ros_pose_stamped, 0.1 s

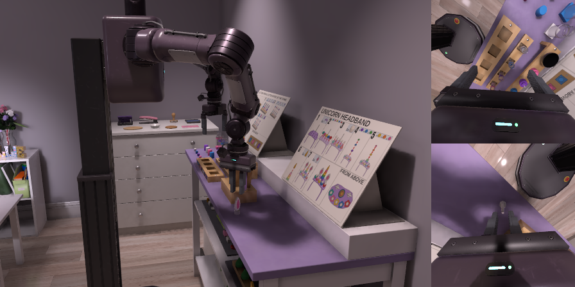R 354 -220 86, -1 0 -100, -73 69 0, 22. L 383 305 183, 0 0 -100, 87 50 0, 110. Base. Camera 57 -1337 514, 19 95 -23, 98 -20 -1
right_pose: {position: {x: 0.3541, y: -0.2195, z: 0.0857}, orientation: {x: 0.396, y: -0.918, z: -0.001, w: 0.003}}
right_gripper: {position: 0.0221}
left_pose: {position: {x: 0.3831, y: 0.3048, z: 0.1829}, orientation: {x: 0.499, y: 0.866, z: -0.002, w: 0.001}}
left_gripper: {position: 0.1100}
base: {forward: 0.0000, left: 0.0000, turn_left: 0.000}

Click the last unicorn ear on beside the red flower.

right_pose: {position: {x: 0.3542, y: -0.2198, z: 0.0812}, orientation: {x: 0.397, y: -0.918, z: -0.001, w: 0.003}}
left_pose: {position: {x: 0.3833, y: 0.3048, z: 0.1828}, orientation: {x: 0.499, y: 0.866, z: -0.002, w: 0.002}}
base: {forward: 0.0000, left: 0.0001, turn_left: 0.000}
